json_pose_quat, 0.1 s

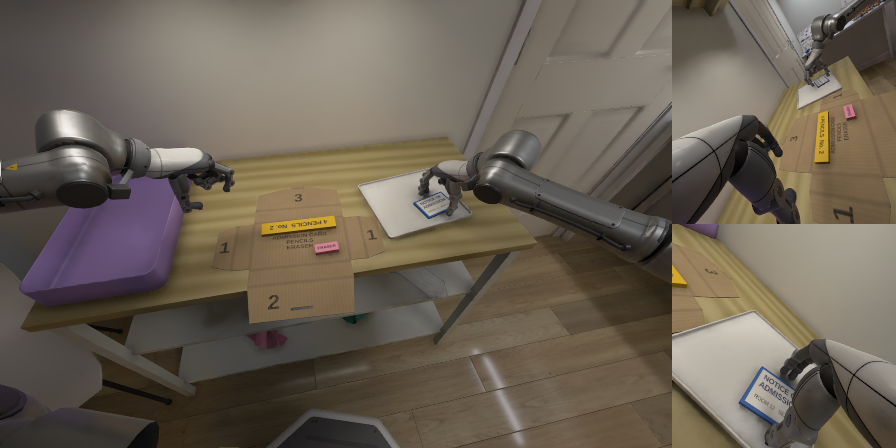R 694 -191 22, 1 1 -100, 82 57 2, 76, tips 11 5 134, 25 97 135, 7 97 135, -11 43 71. L 529 320 125, 12 -11 -99, -74 65 -17, 31, tips 14 -18 123, 17 -83 124, 7 -47 80, -11 -44 71. Base. Head 7 48. Camera 133 10 528, 66 8 -75, 12 -99 0
{"right": {"position": [0.694, -0.191, 0.022], "rotation": [0.003, 0.463, 0.886, 0.008], "gripper": 0.076, "thumb": [0.011, 0.005, 0.134], "index": [0.025, 0.097, 0.135], "middle": [0.007, 0.097, 0.135], "ring": [-0.011, 0.043, 0.071]}, "left": {"position": [0.529, 0.320, 0.125], "rotation": [0.033, -0.411, 0.908, -0.078], "gripper": 0.031, "thumb": [0.014, -0.018, 0.123], "index": [0.017, -0.083, 0.124], "middle": [0.007, -0.047, 0.080], "ring": [-0.011, -0.044, 0.071]}, "base": [0.000, 0.000, 0.000], "head": [0.121, 0.841]}

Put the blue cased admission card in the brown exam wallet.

{"right": {"position": [0.694, -0.191, 0.023], "rotation": [0.004, 0.464, 0.886, 0.008], "gripper": 0.072, "thumb": [0.012, 0.008, 0.134], "index": [0.025, 0.094, 0.135], "middle": [0.007, 0.094, 0.135], "ring": [-0.011, 0.044, 0.071]}, "left": {"rotation": [0.033, -0.410, 0.908, -0.079], "thumb": [0.014, -0.018, 0.124], "ring": [-0.011, -0.044, 0.072]}, "head": [0.119, 0.840]}
